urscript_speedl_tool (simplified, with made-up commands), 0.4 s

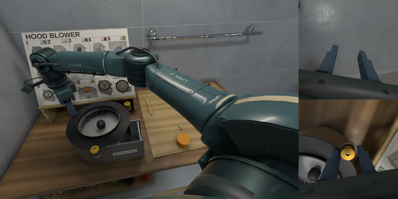R -314 379 389, -1 100 -1, -67 1 75, 35. L -179 919 -458, 34 90 -27, 2 -29 -96, 41. Base. Head -40 40. Camera 1315, 0 64 77, 100 0 0

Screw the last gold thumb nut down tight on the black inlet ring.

right: speedl(in_tool([-0.001, 0.000, 0.002, -0.01, 0.00, -2.03]), a=5)
right: rq_move(174)
left: speedl(in_tool([0.000, 0.000, 0.000, 0.00, 0.00, 0.00]), a=5)
left: rq_move(160)
set_base([0.000, 0.000, 0.000])
set_head([0.00, 0.00])
